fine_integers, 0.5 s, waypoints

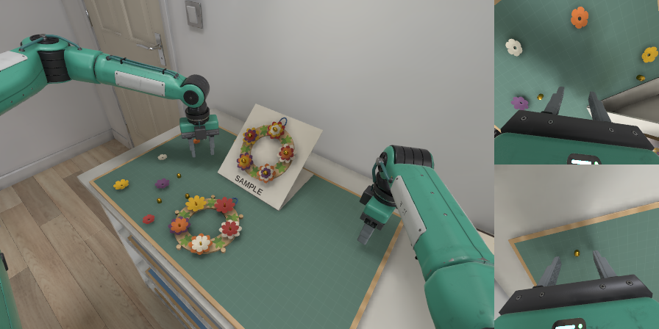R 744 -262 50, 0 0 -100, -100 -4 0, 64. L 624 253 65, 0 0 -100, 85 -52 0, 49. Base. Camera 266 -315 574, 53 54 -65, 72 -70 1
74360,-26239,4952,-22609,21793,-12,6405,62409,25323,6547,27405,15353,-42,4908,0,0,0

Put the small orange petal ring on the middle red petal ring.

74359,-26234,4943,-22611,21797,-11,6405,67498,36929,5899,27254,15672,-21,4908,0,2,2
